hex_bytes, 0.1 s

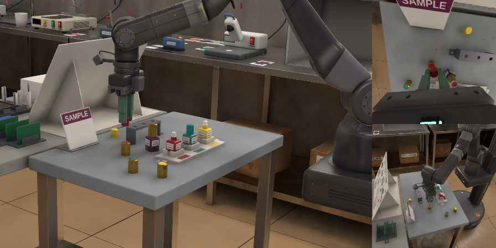R -142 430 1576, -1 100 0, 39 0 92, 19. Base. Camera 1330, 1 27 96, 100 -4 0

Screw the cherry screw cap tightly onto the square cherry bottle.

6E283C7C480180B774E1C800800800
